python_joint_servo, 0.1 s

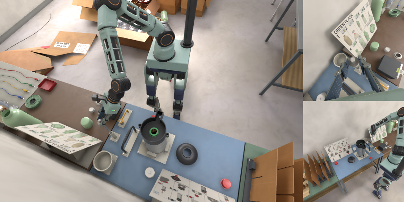R joints 59 41 57 116 81 -52 111, 557 -247 292, 39 -50 -78, -79 -61 0, 36. Torso joints 449. Base. Camera 809 174 1071, -47 -20 -86, -24 97 -9
arm.servo_j([1.036, 0.724, 0.993, 2.027, 1.421, -0.908, 1.941])
arm.gripper.move(0.036)
torso.move(0.449)
base.move(0.000, 0.000, 0.000)

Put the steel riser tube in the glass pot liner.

arm.servo_j([1.101, 0.643, 1.089, 1.995, 1.571, -0.923, 1.802])
arm.gripper.move(0.026)
